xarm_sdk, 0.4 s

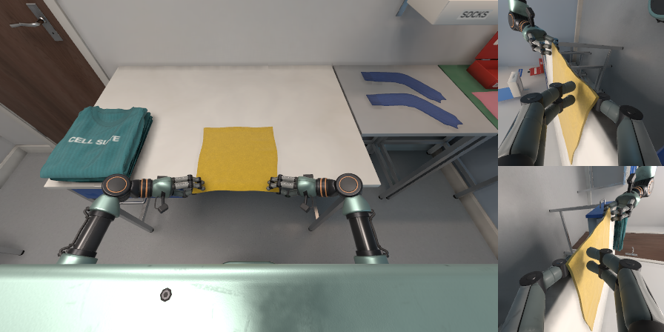R 408 -84 808, 21 87 -44, 10 43 90, 15, tips 0 -16 145, 12 16 147, -12 16 147. L 407 173 808, 22 -87 -44, -10 42 -90, 16, tips 0 17 145, 12 -16 146, -12 -16 146. Base. Head 0 58. Camera 121 0 1409, 53 0 -85, 0 -100 0
right.set_servo_cartesian([407.7, -83.8, 807.7, 116.0, 0.0, 166.4])
right.set_gripper_position(100)
right.move_thumb(0.0, -16.2, 145.0)
right.move_index(11.5, 16.0, 146.6)
right.move_middle(-11.5, 15.6, 147.0)
left.set_servo_cartesian([407.1, 173.3, 807.8, -115.8, 0.3, -166.0])
left.set_gripper_position(109)
left.move_thumb(0.0, 17.3, 145.4)
left.move_index(11.5, -15.9, 146.3)
left.move_middle(-11.5, -15.9, 146.3)
base.move(0.0, 0.0, 0.0)
head.move(0.0, 57.9)

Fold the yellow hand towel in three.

right.set_servo_cartesian([407.8, -83.9, 807.7, 116.0, 0.0, 166.4])
right.set_gripper_position(48)
right.move_thumb(0.0, -12.4, 144.8)
right.move_index(11.5, 12.3, 146.4)
right.move_middle(-11.5, 12.1, 146.1)
left.set_servo_cartesian([407.0, 173.0, 808.3, -115.8, 0.3, -166.0])
left.set_gripper_position(57)
left.move_thumb(0.0, 11.1, 144.2)
left.move_index(11.5, -12.8, 145.7)
left.move_middle(-11.5, -12.8, 145.7)
base.move(0.2, 0.1, 0.0)
